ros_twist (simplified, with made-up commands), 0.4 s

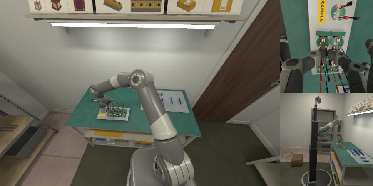R 578 393 145, 11 -2 -99, 98 -19 11, 0, tips 0 -13 175, 30 95 176, 0 10 178, -30 101 174. Base. Head -7 46. Camera 20 147 896, 69 -9 -72, -12 -99 0

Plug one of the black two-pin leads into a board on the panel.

twist: {linear: {x: -0.001, y: -0.001, z: -0.019}, angular: {x: 0.00, y: 0.00, z: 0.00}}
gripper: {position: 0.000}
thumb: {thumb_x: 0.000, thumb_y: 0.000, thumb_z: 0.000}
index: {index_x: 0.000, index_y: 0.000, index_z: 0.000}
middle: {middle_x: 0.000, middle_y: 0.000, middle_z: 0.000}
ring: {ring_x: 0.000, ring_y: 0.000, ring_z: 0.000}
cmd_vel: {linear: {x: 0.000, y: 0.000}, angular: {z: 0.000}}
head: {pan: 0.00, tilt: 0.00}
